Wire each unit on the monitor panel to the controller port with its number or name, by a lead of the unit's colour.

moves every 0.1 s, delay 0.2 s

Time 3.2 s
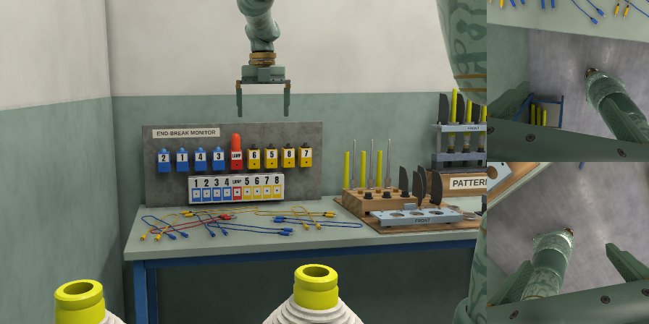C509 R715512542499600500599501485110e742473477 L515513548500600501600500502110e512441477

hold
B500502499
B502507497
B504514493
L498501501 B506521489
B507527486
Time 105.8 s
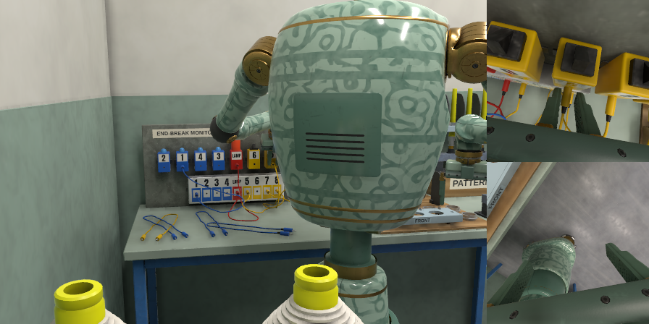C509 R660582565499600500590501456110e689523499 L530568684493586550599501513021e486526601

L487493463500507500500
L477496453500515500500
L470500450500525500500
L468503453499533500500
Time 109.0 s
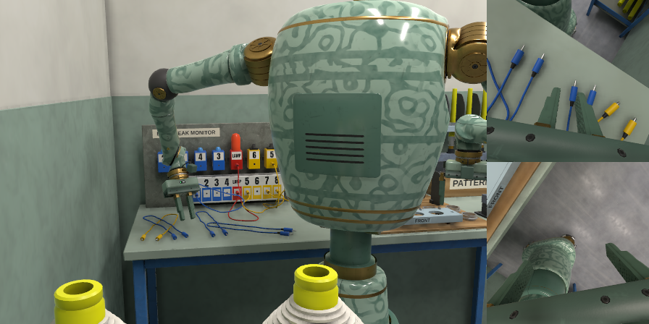C509 R659582565499600500590501456110e689522499 L457599597524587458412501452024e446493577

hold
hold
hold
L499503498499498499500
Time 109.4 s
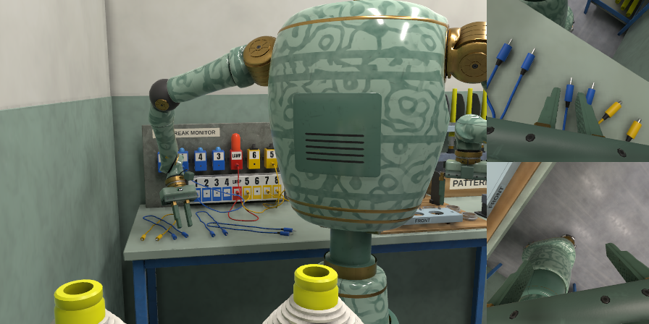C509 R659582565499600500590501456110e689522499 L455604596524587457412501453024e446499574

L498508496497496499500
L499511496497497499500
L500512497
L500509498
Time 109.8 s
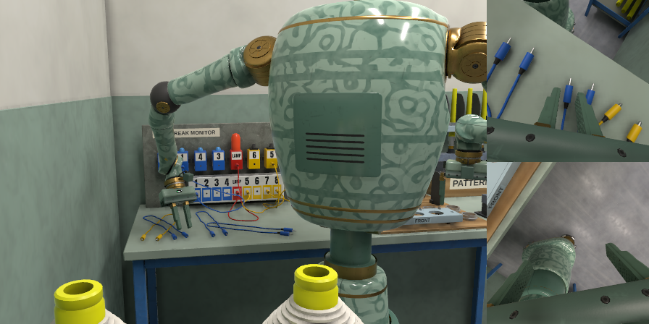C509 R660582565499600500590501456110e689522499 L454606595526586456413500450024e447502574

L500506499
L500503499
hold
hold
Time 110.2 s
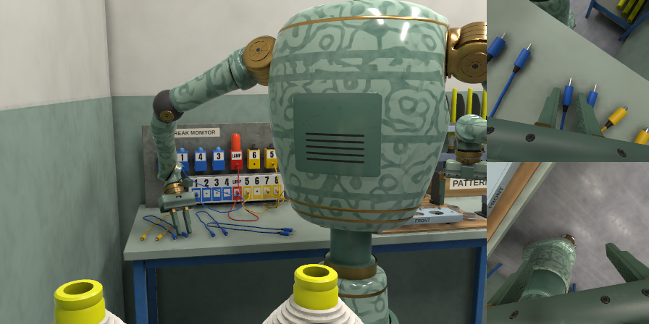C509 R660582565499600500590501456110e689522499 L454610594527585455414500450024e449507573

L500499500500500500476
hold
hold
hold
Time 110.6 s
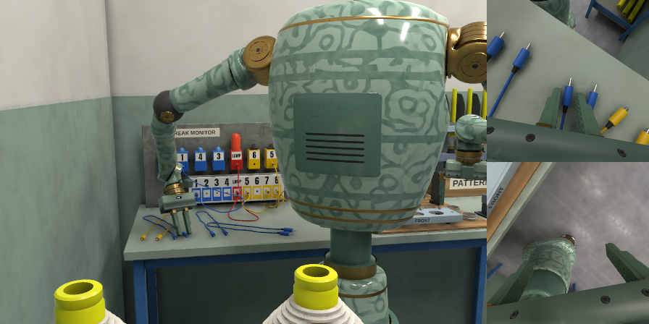C509 R660582565499600500590501456110e689522499 L454610594526585455414500450022e449507573

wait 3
L500500500e501493509
Le502489515
Le502490514
Le503492512
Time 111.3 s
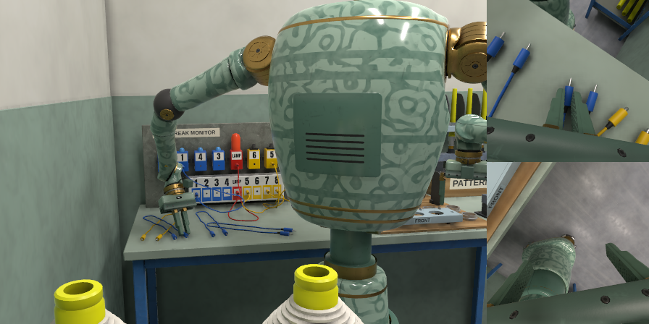C509 R660582565499600500590501456110e689522499 L454610594526585455414500450011e449506575

Le503493511
Le503495510
Le503494510
hold
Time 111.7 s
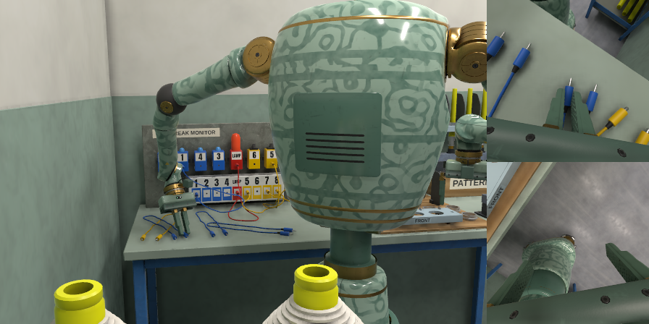C509 R660582565499600500590501456110e689522499 L454610594526585455414500449011e450503580

Le504495509
hold
Le504496508
hold
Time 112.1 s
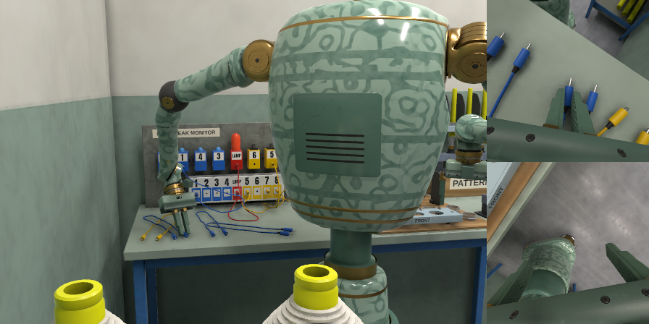C509 R660582565499600500590501456110e689522499 L455610594527585455414500449011e451501584

Le504496508
hold
Le504497507
Le505497509
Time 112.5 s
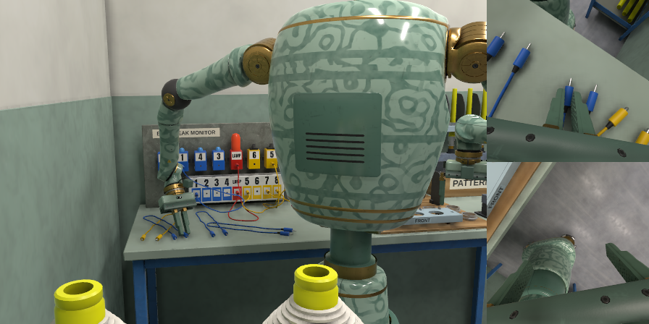C509 R659582565499600500590501456110e689522499 L454610594527585455414500449011e453499587

Le505497508
L499500500e505498507
Le506497508
L500494500
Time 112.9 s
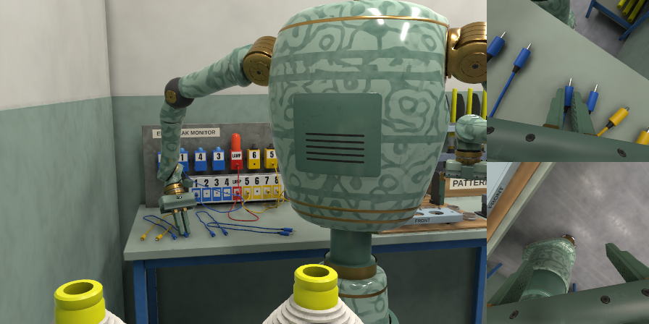C509 R660582565499600500590501456110e689522499 L454610594527585455414500449011e454498590

L502483501
L503474505500494500500
L508469511500480500500
L511470516500469500500
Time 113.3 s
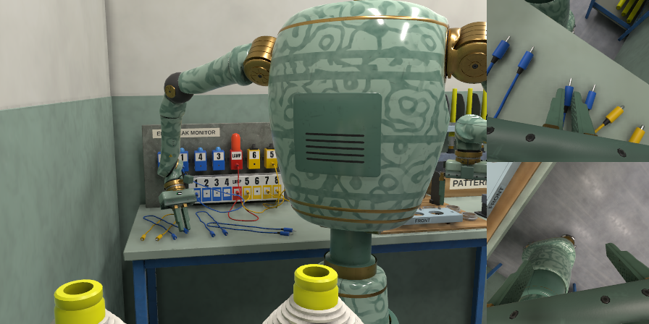C509 R660582565499600500590501456110e689522499 L455606595527586456414500449011e454494591

L512477518500464500500
L511484518501463500500
L509488518501463500500
L508490518500463500500
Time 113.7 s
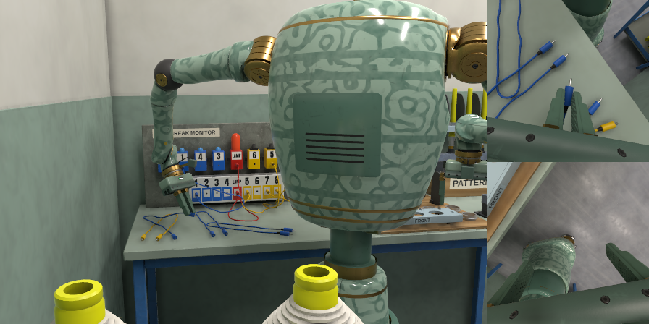C509 R660582565499600500590501456110e689522499 L459595601541586469440500420011e448485585

L508492518500463500500
L507493519501463500500
L507494520501463501500
L507495521500463501500
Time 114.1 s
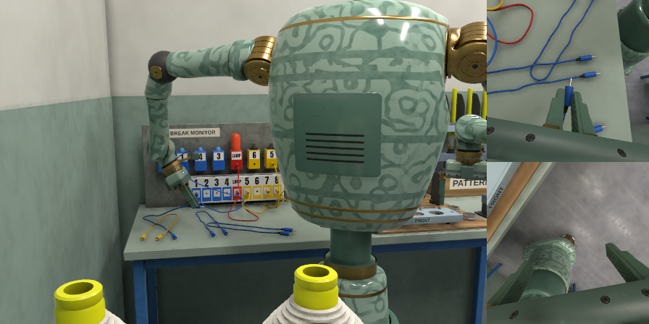C509 R659582565499600500590501456110e689522499 L463591610551586499498500400011e445480580

L506496522500463500500
L505496523501463500500
L505497524501463501500
L505498525500463501500
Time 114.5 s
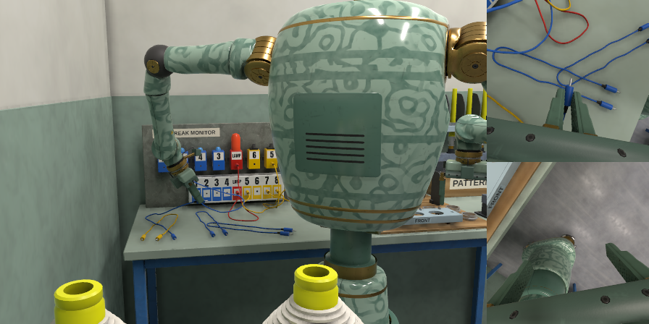C509 R660582565499600500590501456110e689522499 L465589619543586526552500414011e444476575

L504499526500463500500
Re500500499 L503501529500463500500e497518491
L503503533500462501500e503519505
L502504540500464501500e512514527
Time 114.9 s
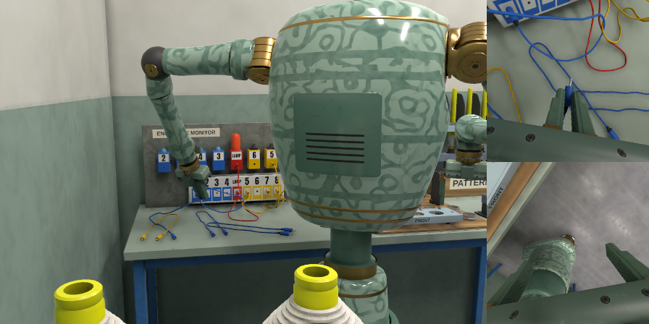C509 R660582565499600500590501456110e689522499 L467588630523586545589500455011e442477571

L502506548500467501500e521509546
L500508554501474501500e529506554
L499513554501484501500e532511548
L499513547500493500500e528514536
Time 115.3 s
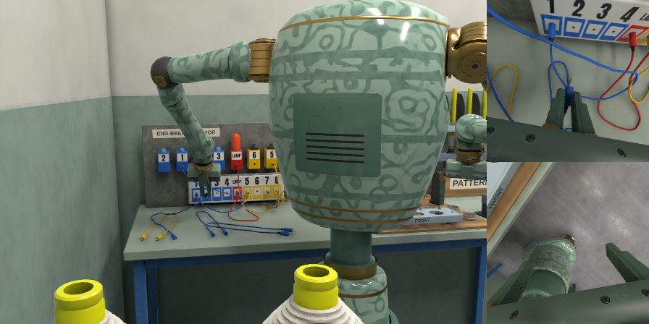C509 R660582565499600500590501456110e689522499 L467591648498587550600500504011e446484581

L499511533e521513524
L499505521e512509512
L499502508e505505505
L500500502
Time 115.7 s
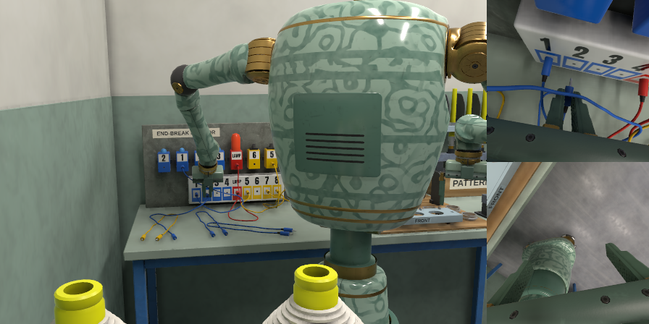C509 R659582565499600500590501456110e689523499 L466596665493587549599500514011e458489598

hold
hold
L499500504501500500500
L499500508501499500500
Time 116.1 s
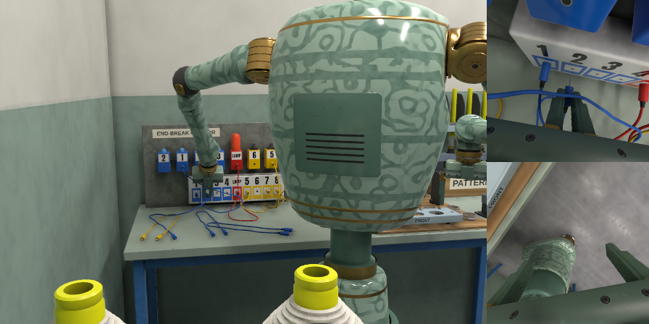C509 R660582565499600500590501456110e689523499 L466596667493587549599500514011e459490599

L499500509501499500500
L500499508e502504501
L499499506
L498500506
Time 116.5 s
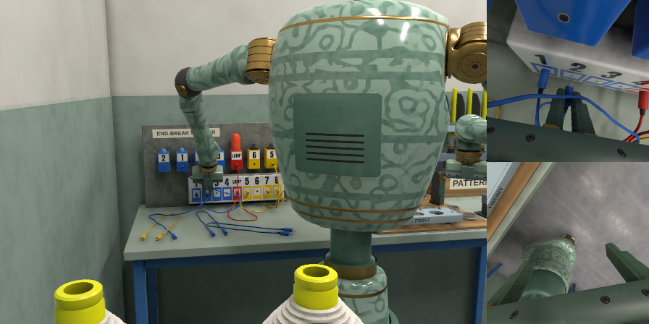C509 R660582565499600500590501456110e689523499 L466596670492586550599500515011e460490601

L499500509
L499499512e506504505
L498500514e506505504
L498500514
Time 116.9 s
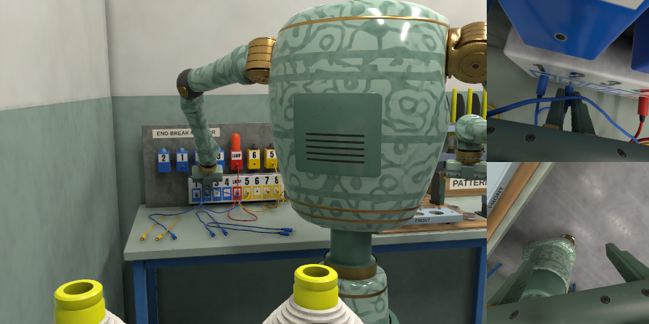C509 R660582564499600500590501456110e689523499 L465596673493586550599500515011e462491602

L498500514
hold
hold
L499500504
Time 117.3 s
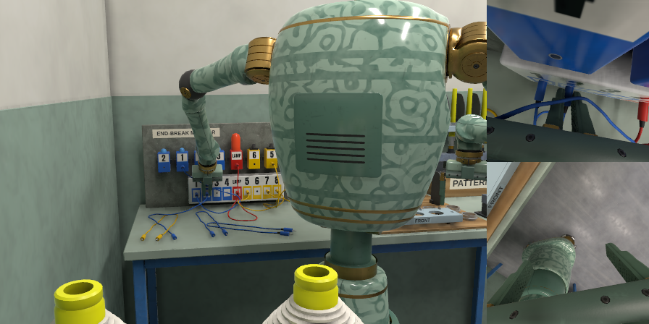C509 R660582564499600500590501456110e689523499 L465596674493587549599500514011e463492603

L500499500
L500499499
L501499499501500500510
hold
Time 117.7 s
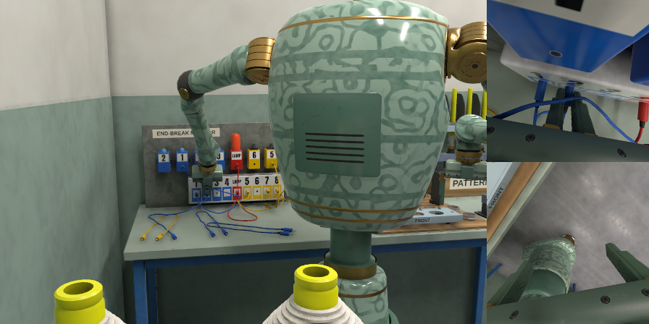C509 R659582565499600500590501456110e689523499 L465596674492586550599500515011e462492602

hold
hold
L500499499
L501491491
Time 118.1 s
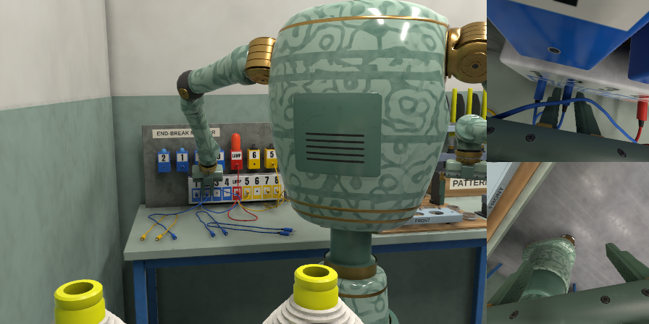C509 R660582565499600500590501456110e689522499 L465596674492586551599500515021e462493602

L503482481500502500500
L506476466500510500500
L510474456500519500500
L511480458500526500500
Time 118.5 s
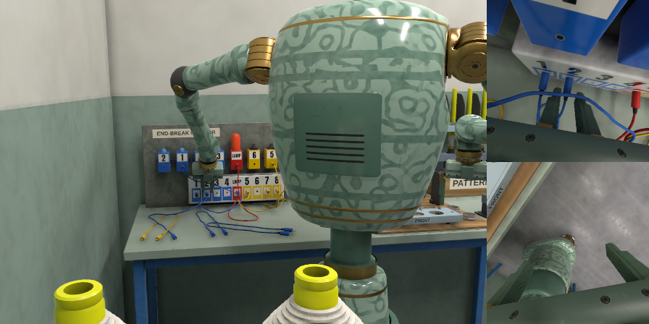C509 R660582565499600500590501456110e689523499 L466593670493586551599500514021e458490598

L511489464499530500500
L509495472499529500500
L507497481500522500500
L505498486500517500500
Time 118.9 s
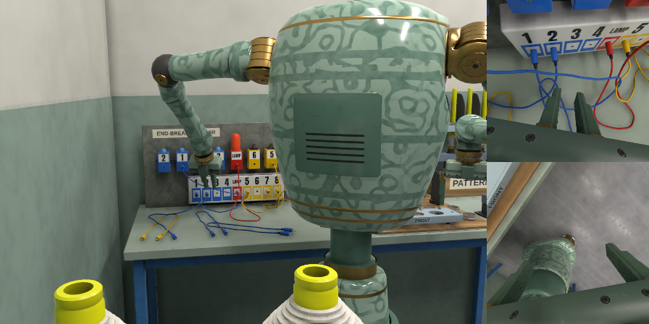C509 R660582565499600500590501456110e689523499 L471584652512586549597501474021e447482583

L504499488500514500500
L503499489500513500500
L503499490500513500500
L503499489500516500500
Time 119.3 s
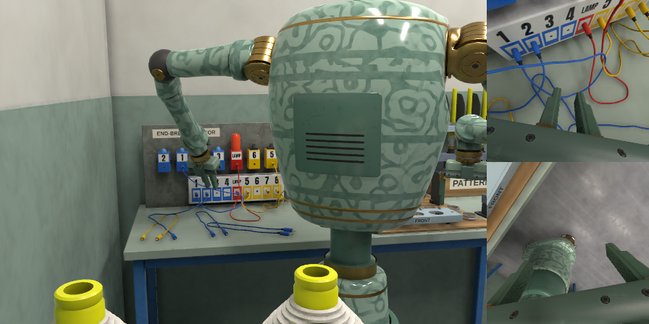C509 R660582565499600500590501456110e689523499 L473583647523586545588501453021e445478580

L505499485500522500500
L508499480500527500500
L508500477499531500500
L508502475499536500500
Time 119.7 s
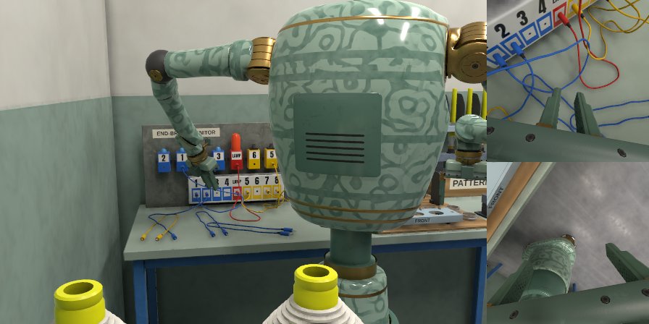C509 R660582565499600500590501456110e689523499 L475583640534586537571502429021e444479577

L509503473500540500500
L508504472500542500500
L507505471500542501500
L507506472500542501500e507501519
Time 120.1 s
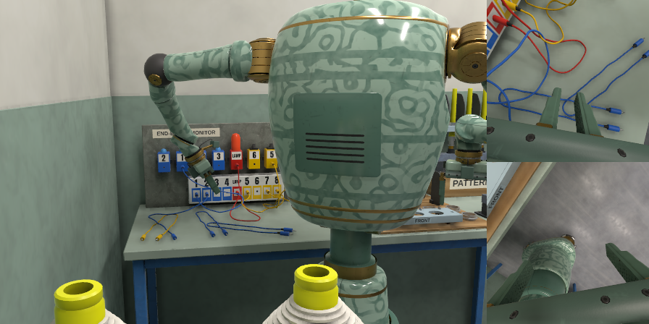C509 R660582565499600500590501456110e689522499 L479584629548586514524502403021e443482575

L506507472499542501503e509501521
L506508473499541501500e509503520
L506510473499541501500
L506513473499541501500
